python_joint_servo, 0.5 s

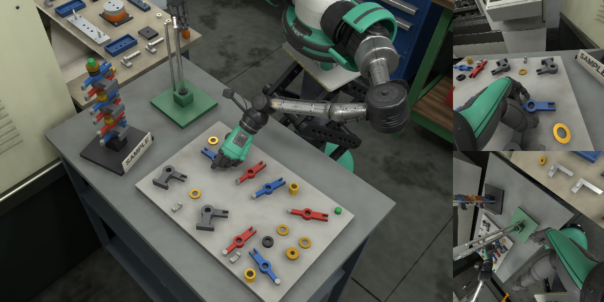R joints 0 76 29 119 121 -81 105, 403 -236 247, -2 99 -17, 40 -15 -90, 96, tips 15 -12 123, 21 106 124, 4 106 125, -13 107 122, -28 104 102. L joints 113 61 -122 123 37 -60 131, 533 193 35, 29 -37 -88, -78 -63 1, 29, tips 15 -16 124, 15 -77 125, 7 -44 74, -10 -40 66, -21 -39 59. Torso joints 231. Base. Camera 918 925 1079, -31 -55 -77, -86 50 -1
right.servo_j([0.006, 1.329, 0.512, 2.080, 2.117, -1.412, 1.829])
right.gripper.move(0.096)
right.move_thumb(0.015, -0.012, 0.123)
right.move_index(0.021, 0.106, 0.124)
right.move_middle(0.004, 0.106, 0.125)
right.move_ring(-0.013, 0.107, 0.122)
right.move_little(-0.028, 0.104, 0.102)
left.servo_j([1.973, 1.064, -2.136, 2.149, 0.650, -1.053, 2.281])
left.gripper.move(0.029)
left.move_thumb(0.015, -0.016, 0.124)
left.move_index(0.015, -0.077, 0.125)
left.move_middle(0.007, -0.044, 0.074)
left.move_ring(-0.010, -0.040, 0.066)
left.move_little(-0.021, -0.039, 0.059)
torso.move(0.231)
base.move(0.000, 0.000, 0.000)

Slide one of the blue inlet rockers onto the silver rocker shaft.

left.servo_j([1.974, 1.064, -2.136, 2.150, 0.650, -1.054, 2.281])
left.gripper.move(0.023)
left.move_thumb(0.015, -0.021, 0.124)
left.move_index(0.015, -0.073, 0.125)
